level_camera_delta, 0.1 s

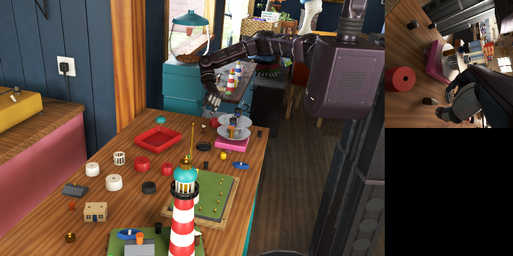R 95 563 1329, -34 88 -33, 69 0 -72, 19, tips 13 17 104, 13 61 106, 5 36 62, -8 34 56, -18 33 50. Base. Camera 652, 2 44 90, 100 -5 0

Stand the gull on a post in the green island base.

R499513492500499500499t500500500i499500500m500500500r500500500l500500500 B500500500
